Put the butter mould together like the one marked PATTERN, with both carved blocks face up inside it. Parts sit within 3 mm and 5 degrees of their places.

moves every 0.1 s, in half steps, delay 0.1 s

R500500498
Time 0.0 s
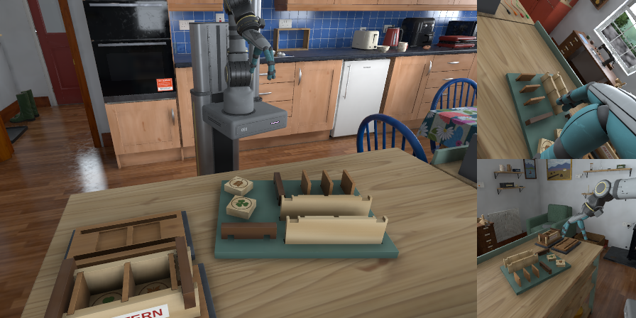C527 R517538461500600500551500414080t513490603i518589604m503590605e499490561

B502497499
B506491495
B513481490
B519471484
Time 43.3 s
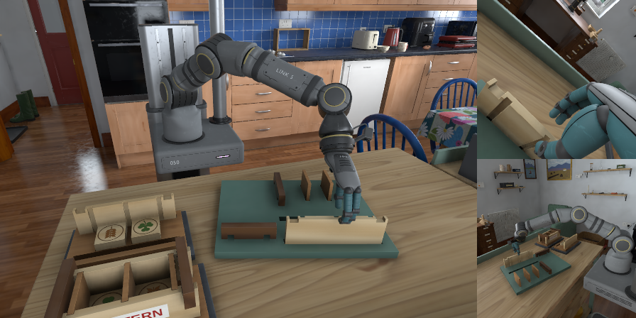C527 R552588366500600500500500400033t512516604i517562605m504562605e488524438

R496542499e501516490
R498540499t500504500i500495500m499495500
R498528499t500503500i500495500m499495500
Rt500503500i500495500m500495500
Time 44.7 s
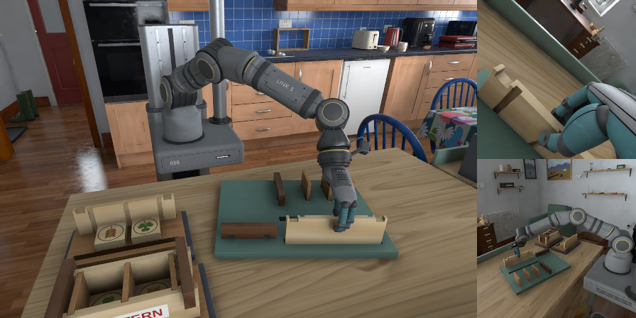C527 R552595366500600500500500400008t513527604i518547605m503548605e488526437

R478428498t501512496i499491497m501495498
R453412496502498499500
R414418490504496499500t501512496
R382434485509492498500
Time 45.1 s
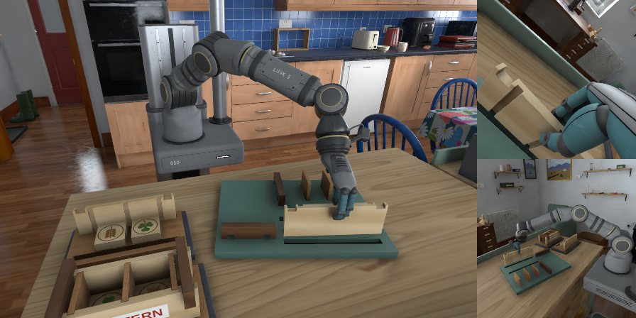C527 R548584365500600500500500400007t513527604i517547605m504547605e482518438

R358456481511490497500
R348472481513488497500e392442511
R344484480514486495500e394456511
R344490480513486497500e398468510
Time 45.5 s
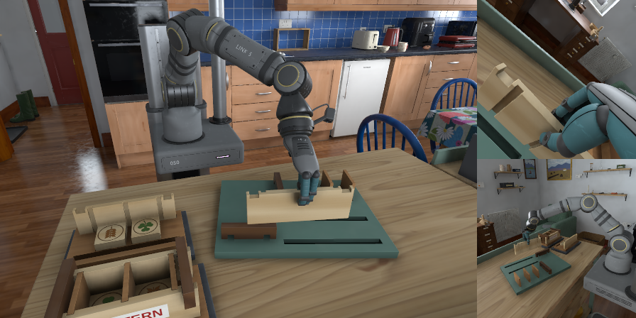C527 R528577363502600505505505400007t513527604i517547605m504547605e469509440

R344494480516486496500
R344494480515486498500
R344496480515486498500
R344494480515484498500
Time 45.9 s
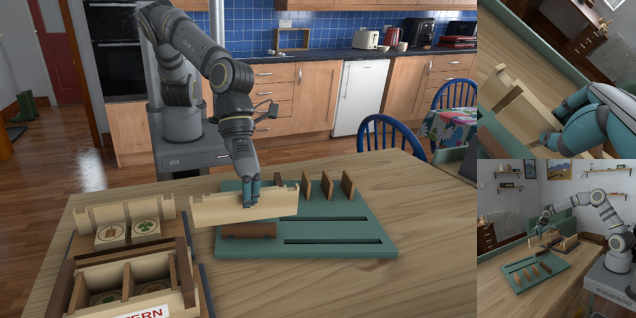C527 R499575360503599514514514402007t513527604i517547605m504547605e449505442

R344496480515484498500
R344498480515484498500
R346504480513486499500e423532492
R354508482511490499500
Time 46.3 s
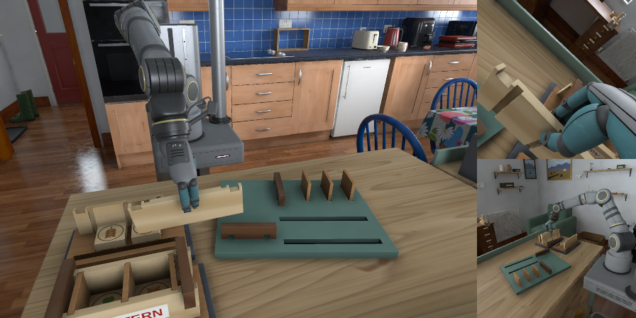C527 R473575356503597523523522405007t513527604i517547605m504547605e436508442

R370518484508492500500
R392528486
R430536492
R460538494
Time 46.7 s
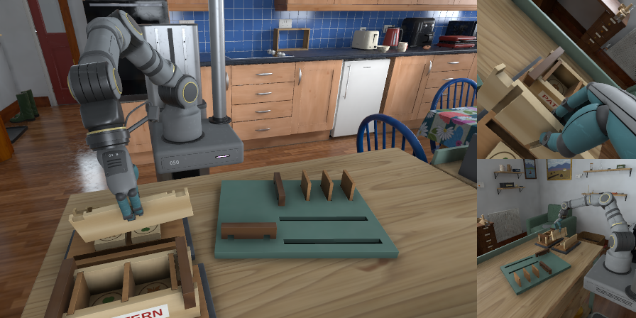C527 R452578354502596527528526407007t513527604i517547605m504547605e428513440

R484526498
R496514499
hold
hold
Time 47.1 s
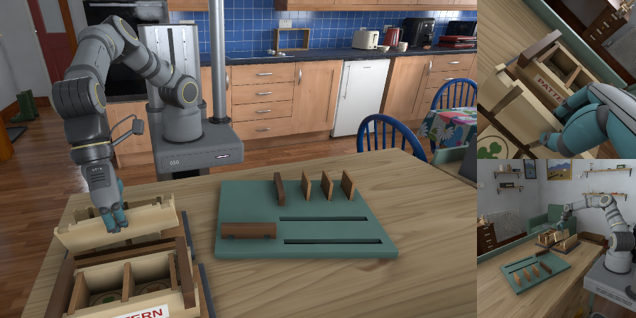C527 R449583354502596527528526407007t513527604i517547605m504547605e427514440

hold
hold
hold
R502498501
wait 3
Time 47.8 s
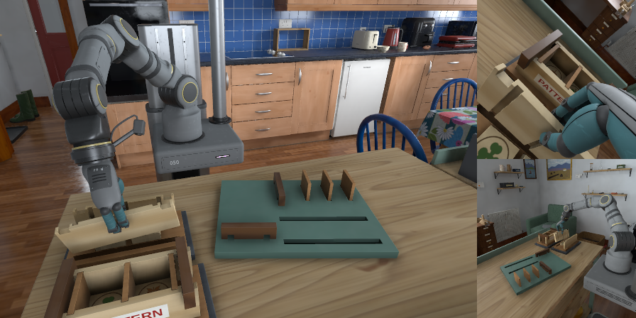C527 R449583354502596527527526407007t513527604i517547605m504547605e427514440

hold
R502502499
R502506499498502499500
R502510499496504501500
R500512500
R499512502
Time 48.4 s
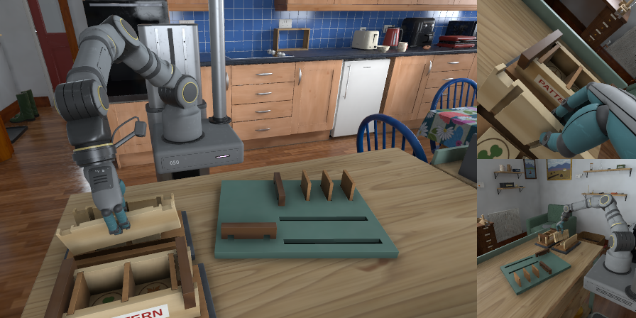C527 R449584353502596526527525407007t513527604i517547605m504547605e427514440

R498512501500500500500
R498514501
R499514502
R499514502
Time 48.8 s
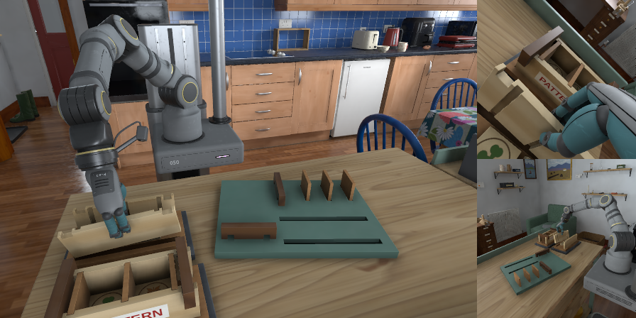C527 R449586354502597526526524407007t513527604i517547605m504547605e426514440

R500510500498500499500
R497506495496500499500
R495504497492500498500
R493502502486500496500
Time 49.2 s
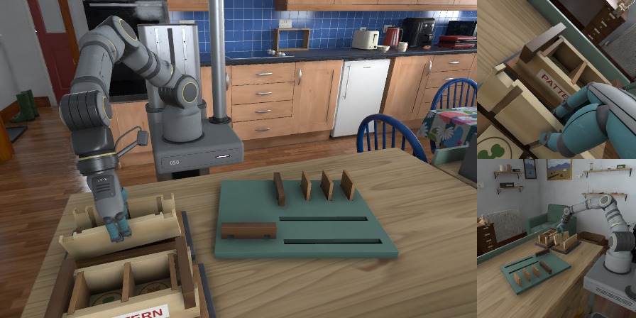C527 R449588354502597525526524406007t513527604i517547605m504547605e426515440

R493502511481500495500
R492500514479500494500
R494502515479500494500
R496504515481500495500
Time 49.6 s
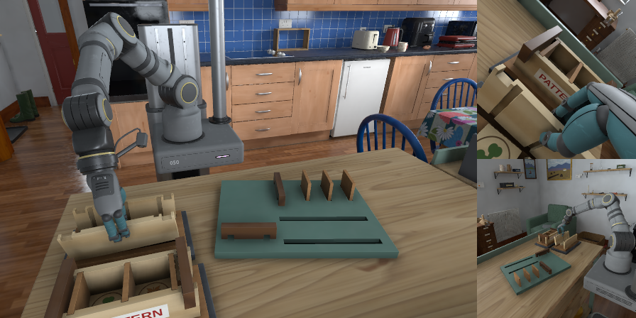C527 R448589355505599514527513404007t513527604i517547605m504547605e423511445

R496508515482500497500
R498508514482500499500
R501510513483500502500
R503510511486500505500
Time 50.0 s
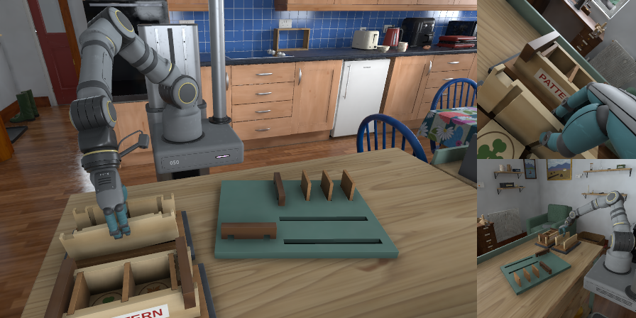C527 R448590357506600503527502404007t513527604i517547605m504547605e422509449

R504512509490500508500
R507510506493500511500
R507508504495500511500
R506504502
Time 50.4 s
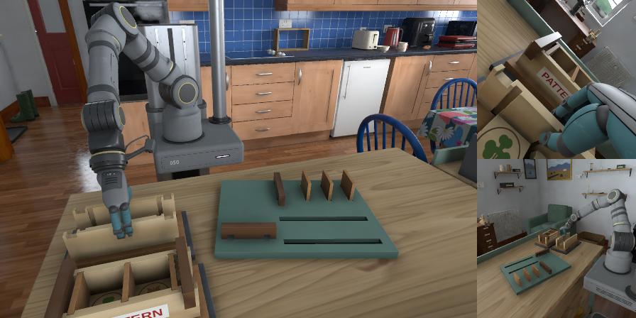C527 R448592358502600497527497404007t513527604i517547605m504547605e426506450

R502502501
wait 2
Rt501508498i500494498m500496498
R500500500t500502500i500499500m500499500
Rt500499500i500501500m500501500
R500498500t500499500i500502500m500502500
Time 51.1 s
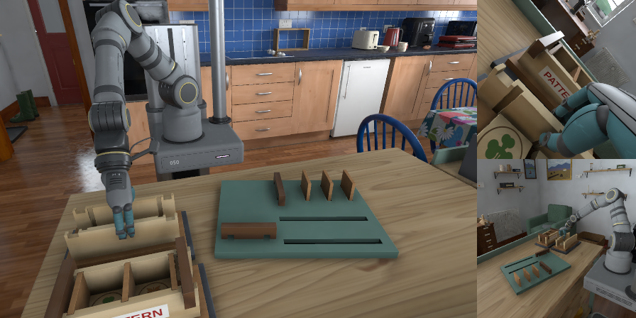C527 R449592358499600496527497404009t512526604i517547606m504548606e427505450

Rt500498500i500502500m500502500
R501494498t500498500i500503500m500503500
R501474498t500493500i500509500m500509500
R504450501500498500500t500492500i500511500m500511500
R526428513500496500500t500495500
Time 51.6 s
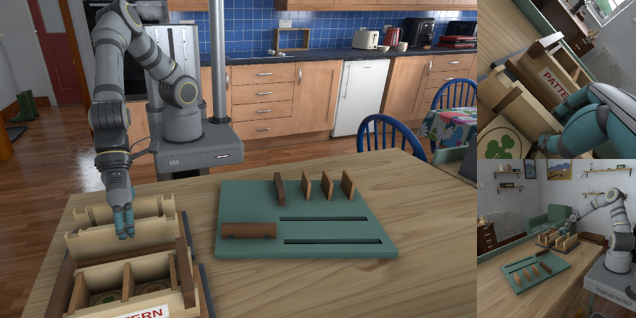C527 R449591358499600497527497404016t512523604i517552606m504552606e427505451

R555420527500492500500
R592436545500482500500e524468542
R619458558500470500500
R635482567502458501500
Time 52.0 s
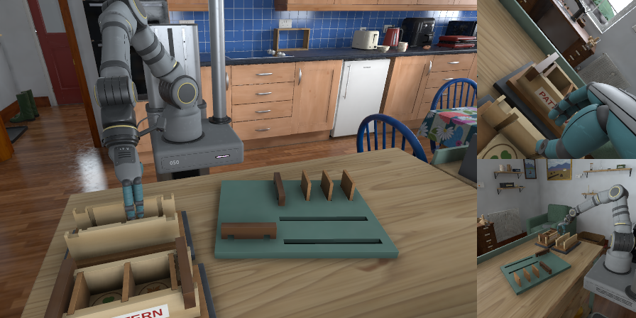C527 R458578363499600496533496406030t512518604i517561606m504561606e431499458

R641496568502448499500
R641504568504444499500
R639508568502442499500
R639508568502442499500
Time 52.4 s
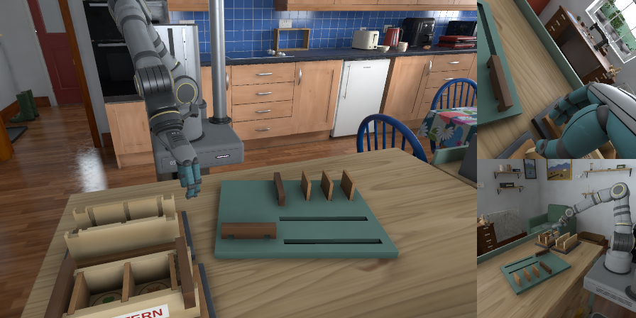C527 R479577373500600497555497417030t512518604i517561606m504561606e431499459

R639508568502440501500
R639508568502440501500
R639508568502440501500
R639508568502442499500
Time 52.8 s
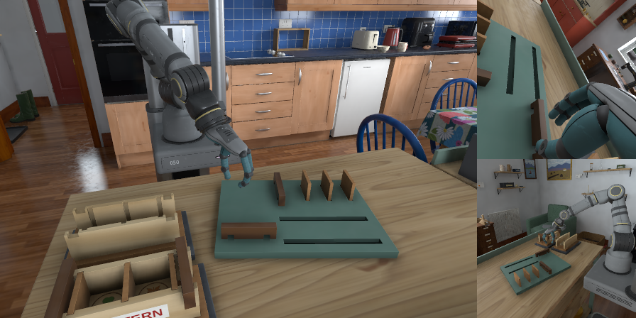C527 R505579386500600498582499443030t512518604i517561606m504561606e433502451

R639510568502442499500
R639510568502442501500e550544426
R639512568502444501500e563548428
R641514568502450501500e579548436
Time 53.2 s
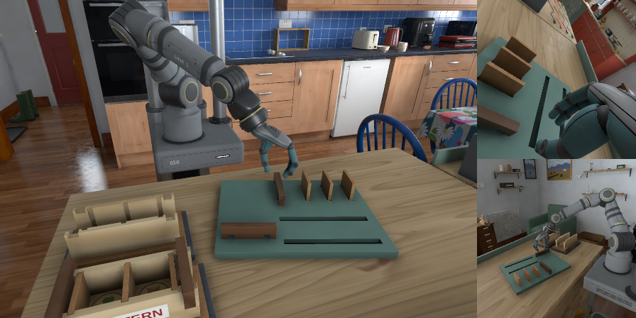C527 R529580397500600499597500474030t512518604i517561606m504561606e441509439

R637520567500458500500e592544448
R626528562500470500500
R604536552500482500500
R571540537
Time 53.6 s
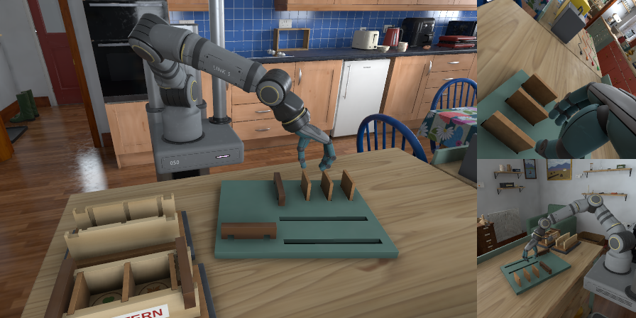C527 R551584408499600500600501497030t512518604i517561606m504561606e457515432

R540538521
R516526508
hold
R500504500
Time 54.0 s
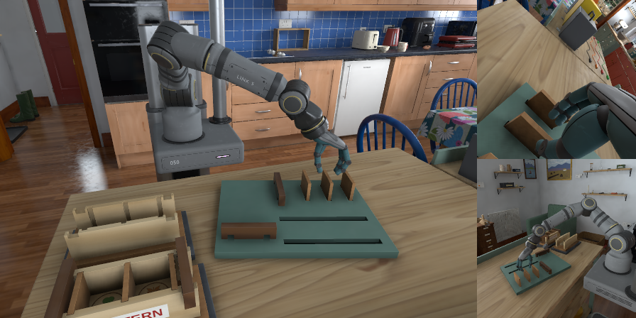C527 R559590412499600500600501499030t512518604i517561606m504561606e462517431

hold
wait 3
R498498499
R496498499
hold
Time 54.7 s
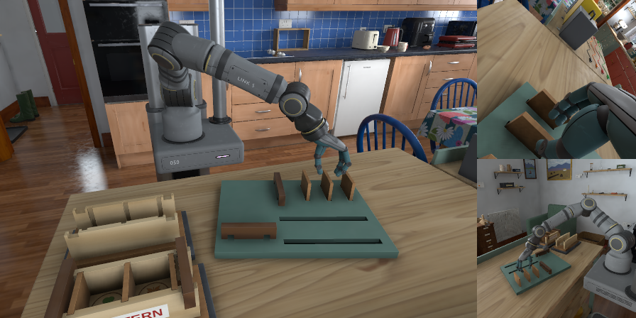C527 R559590412500600500600500499030t512518604i517561606m504561606e462517431

hold
hold
R498514499t501503500i500496499m500496499
R500528500t501505500i500494499m500494499
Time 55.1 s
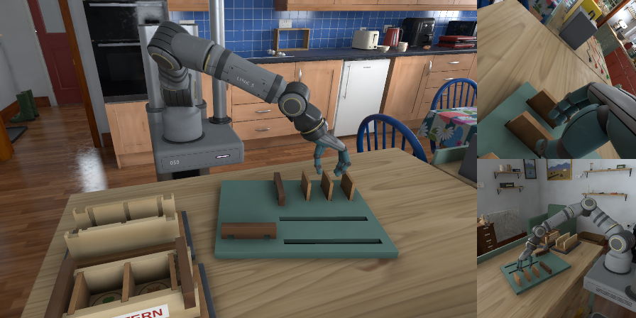C527 R559590412500600500600500499030t512518604i517561606m504561606e462517431

R500540500i500495500m500495500
R500538500t500504500i500496500m500496500
R499526498t500504500i500496500m500496500
Ri500495500m500495500
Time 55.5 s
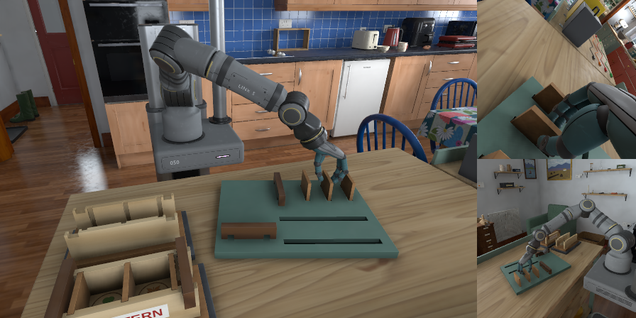C527 R559597412500600500600500499018t513524604i517554605m504554605e463520430

Rt500503500m500495500
Rt500504500i500496500m500495500
Rt500504500i500495500m500496500
Rt500504500
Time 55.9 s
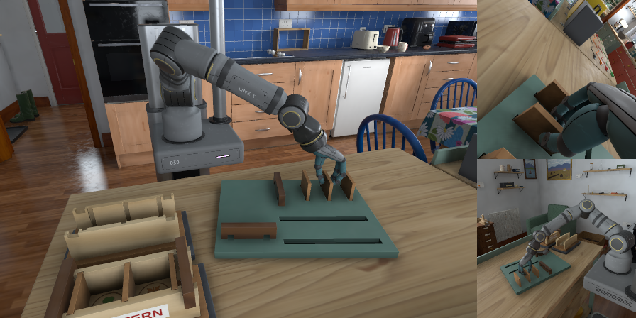C527 R559597412500600500600500499008t513528604i517549605m504548605e463520429

Rt500504500i500498500
R498494499t500503499i500498499
R498476499t500507498i500495498m500497499
R496450499t501512496i500492497m500496498
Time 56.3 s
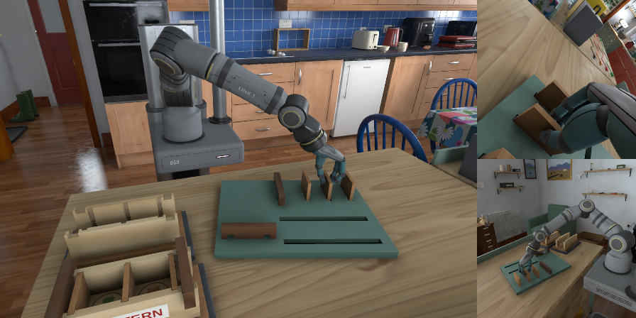C527 R559597412500600500600500499005t513530604i518547605m504548605e463520430

R483418493t501512496m500496498
R462398486500498500500t501513496i499491497m500495498
R425400472500496500500
R391414459500494500500
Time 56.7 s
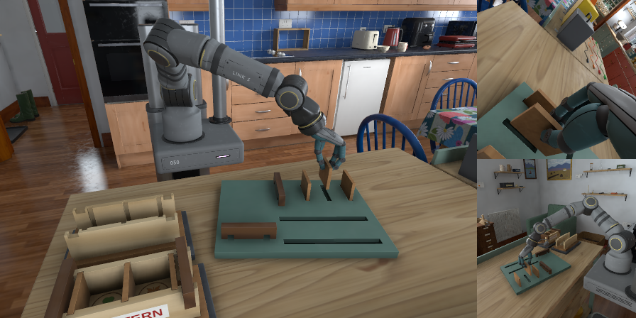C527 R556584411500600500600500500003t513530604i518546605m504547605e459516432

R363440447500492500500m500495498e383498511
R350458442502490501500
R345474438502488501500t501511496i500493497m500496498
R345480438502488501500t501510496
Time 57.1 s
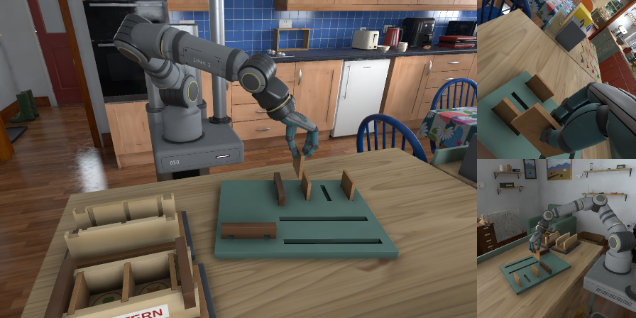C527 R531573401500600500600500505003t513530604i517546605m503546605e437515435

R345486438500488500500t501509497
R345488438500488500500
R343488438500488500500t501512496i499493497
R343488438502488501500t501513495i499492497
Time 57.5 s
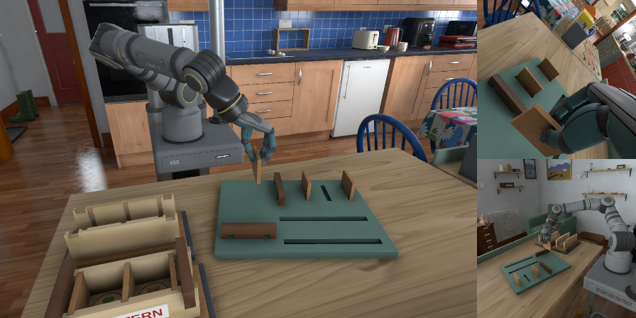C527 R508571392500600499599500511004t513530604i518546605m503546605e425518438

R343488438502488501500m500496498e447538513
R343488438501488502500e459538506
R343490438499488502500
R345490438499488502500
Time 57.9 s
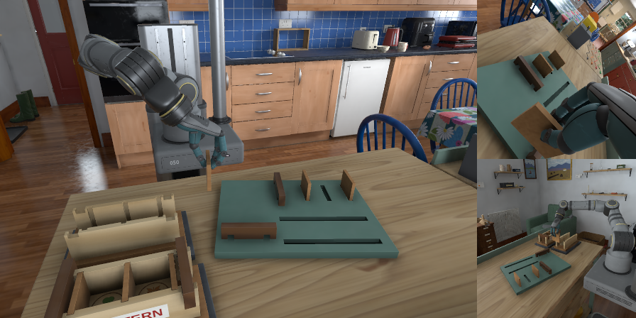C527 R479569381500600500598500519003t513531604i517546605m503546605e414525440

R345496438500490500500
R348502439502490501500
R363514447
R386524455
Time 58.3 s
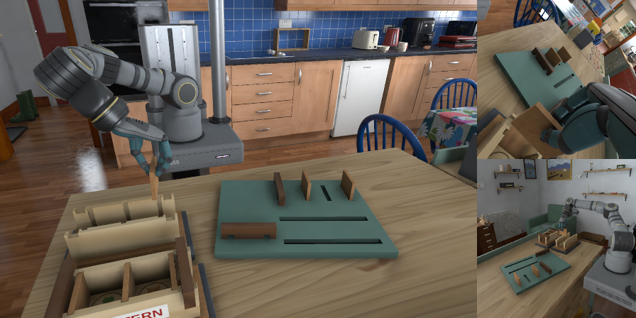C527 R454568371501600500597499524003t513531604i517546605m503546605e414530438

R423534469499498502500
R455538482
R482530491
hold
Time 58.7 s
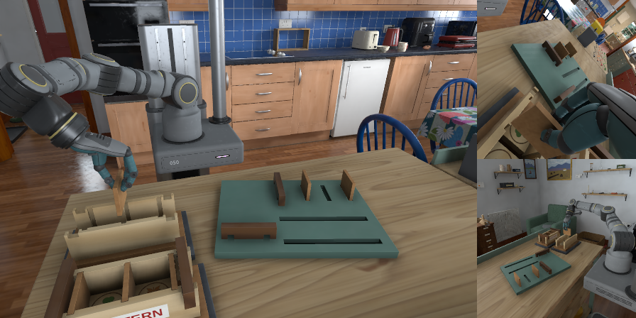C527 R444574367501600500597499525003t513531604i517546605m503546605e414534435

hold
hold
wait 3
R502500501
hold
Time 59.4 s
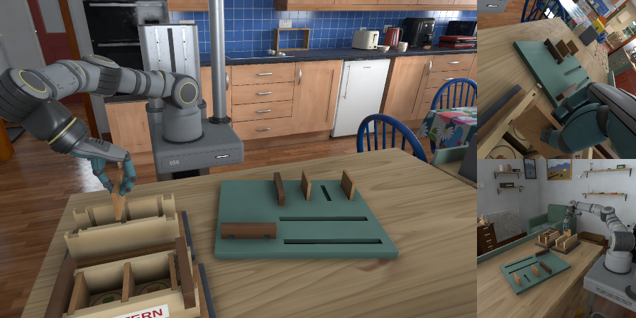C527 R443575367500600500597500525003t513531604i517546605m503546605e414535435

hold
hold
R500500500500498500500
R502500501502490494500t500512496
R502502501504482491500
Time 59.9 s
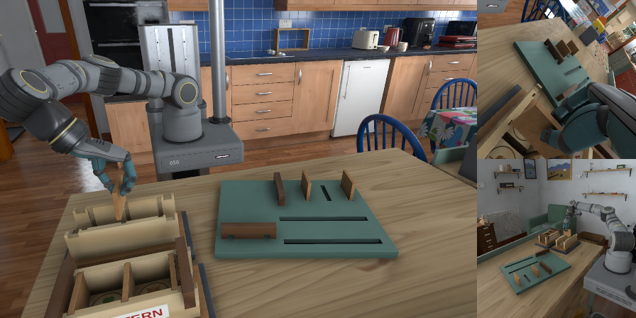C527 R444575367501600500596499526003t513531604i517546605m503546605e414535435

R502506501504484491500
R502512501
R500514500
R500514500
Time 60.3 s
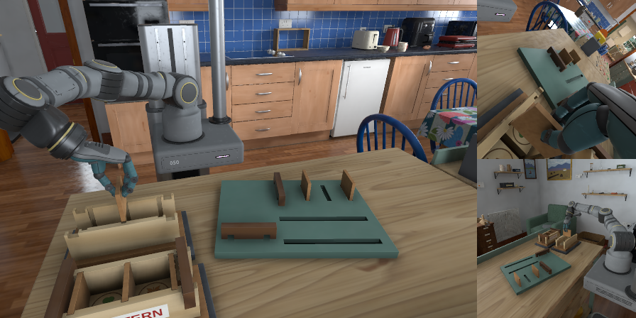C527 R444576367504600502594495533003t513530604i517546605m503546605e416537432

R500514500
R500514500
R500512500
hold
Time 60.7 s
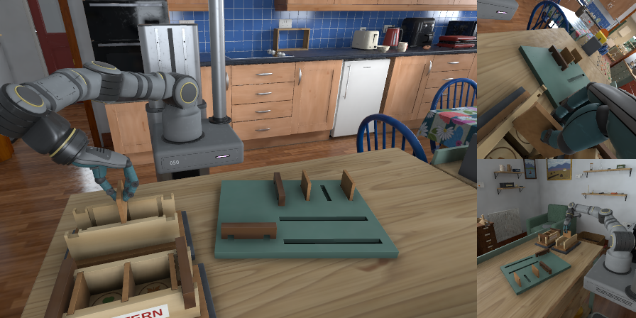C527 R444579367504600502594495533003t513530604i517546605m503546605e416538432

hold
hold
R500516500499502502500e491514502
R500532500499504502500e486518505
R500550500
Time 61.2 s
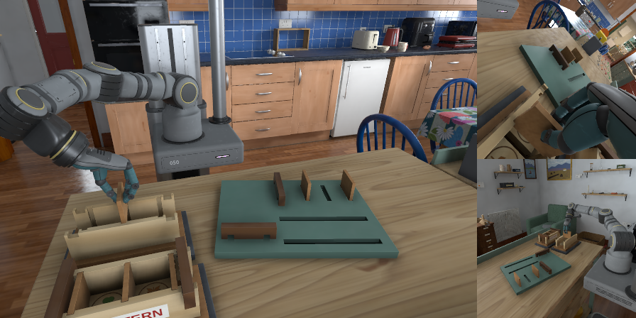C527 R444580367504600502594496532003t513530604i517546605m503546605e415540433

R500554500
R500550500
R500540500
R500528500
